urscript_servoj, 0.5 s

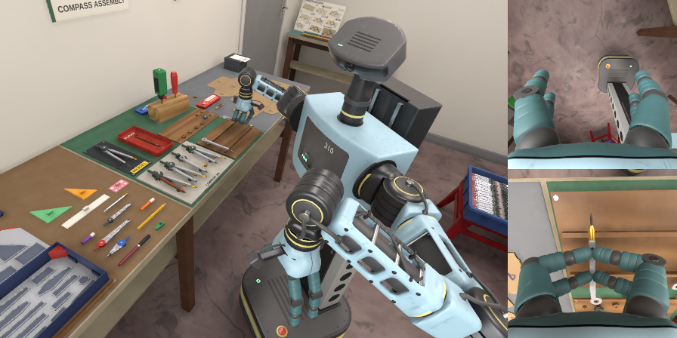R joints -57 25 80 122 66 -110 -74, 99 -562 33, -1 0 -100, 77 64 0, 0, tips 19 -7 108, 19 7 108, -19 8 108, -19 -8 108. L joints 91 72 -62 121 106 -114 142, 368 289 225, 1 0 -100, 0 -100 0, 112, tips 19 66 131, 19 -66 131, -19 -66 131, -19 66 131. Torso joints 615. Base. Camera 597 520 731, -37 -69 -62, -91 39 11
servoj([-0.9903, 0.4341, 1.3968, 2.1363, 1.1556, -1.9167, -1.2952]) # right
rq_move(255) # right
set_thumb([0.019, -0.007, 0.108]) # right
set_index([0.019, 0.007, 0.108]) # right
set_middle([-0.019, 0.008, 0.108]) # right
set_ring([-0.019, -0.008, 0.108]) # right
servoj([1.5871, 1.2577, -1.0764, 2.1066, 1.8485, -1.9968, 2.4797]) # left
rq_move(0) # left
set_thumb([0.019, 0.066, 0.131]) # left
set_index([0.019, -0.066, 0.131]) # left
set_middle([-0.019, -0.066, 0.131]) # left
set_ring([-0.019, 0.066, 0.131]) # left
set_torso([0.615])
set_base([0.000, 0.000, 0.0000])

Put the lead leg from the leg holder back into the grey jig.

servoj([-0.8427, 0.6799, 1.0617, 2.3621, 1.1712, -1.9466, -0.7803]) # right
set_thumb([0.019, -0.005, 0.107]) # right
set_index([0.019, 0.004, 0.106]) # right
set_middle([-0.019, 0.004, 0.105]) # right
set_ring([-0.019, -0.003, 0.105]) # right
servoj([1.5862, 1.2584, -1.0769, 2.1072, 1.8479, -1.9956, 2.4792]) # left
set_base([0.000, 0.000, 0.0002])
